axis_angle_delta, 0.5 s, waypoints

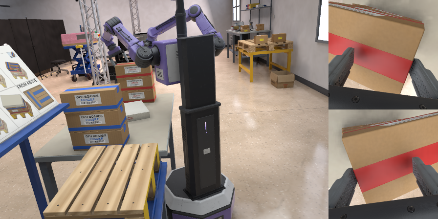R 486 102 305, 16 34 -93, 40 84 37, 94. L 565 266 304, -16 -34 -93, 40 84 -37, 94. Base. Camera -1355 713 565, 88 -35 -32, -39 -91 -9

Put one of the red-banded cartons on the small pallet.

right position: 0.5 1.1 0.0; rotation: 0.74 -0.67 0.08 1.2
left position: -0.6 -1.3 0.0; rotation: -0.73 0.66 -0.16 0.8
base: 0.0 0.0 0.0
